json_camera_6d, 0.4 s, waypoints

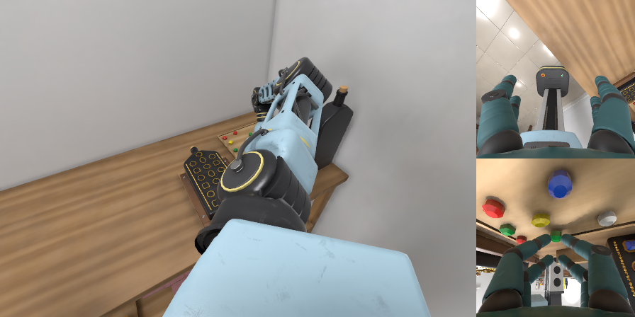R 107 -1 746, 7 99 12, 99 -8 9, 13, tips 18 -14 131, 19 15 130, -19 11 130, -19 -11 130. L -377 128 178, 0 71 70, 22 -68 70, 112, tips 19 66 131, 19 -66 131, -19 -66 131, -19 66 131. Base. Head -77 44. Camera 564, 0 -71 -70
{"right": {"position": [0.107, -0.001, 0.746], "rotation": [-0.095, -0.112, 0.989, 0.993, -0.083, 0.086], "gripper": 0.013, "thumb": [0.018, -0.014, 0.131], "index": [0.019, 0.015, 0.130], "middle": [-0.019, 0.011, 0.130], "ring": [-0.019, -0.011, 0.130]}, "left": {"position": [-0.377, 0.128, 0.178], "rotation": [-0.976, -0.152, 0.156, 0.218, -0.683, 0.697], "gripper": 0.112, "thumb": [0.019, 0.066, 0.131], "index": [0.019, -0.066, 0.131], "middle": [-0.019, -0.066, 0.131], "ring": [-0.019, 0.066, 0.131]}, "base": [0.000, 0.000, 0.000], "head": [-1.351, 0.775]}

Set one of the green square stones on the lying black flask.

{"right": {"position": [0.051, 0.006, 0.652], "rotation": [-0.204, -0.097, 0.974, 0.966, -0.182, 0.184], "gripper": 0.000, "thumb": [0.019, -0.012, 0.130], "index": [0.019, 0.012, 0.129], "middle": [-0.019, 0.011, 0.130], "ring": [-0.019, -0.011, 0.130]}, "left": {"position": [-0.377, 0.128, 0.178], "rotation": [-0.976, -0.153, 0.155, 0.218, -0.684, 0.696], "gripper": 0.112, "thumb": [0.019, 0.066, 0.131], "index": [0.019, -0.066, 0.131], "middle": [-0.019, -0.066, 0.131], "ring": [-0.019, 0.066, 0.131]}, "base": [0.000, 0.000, 0.000], "head": [-1.349, 0.776]}
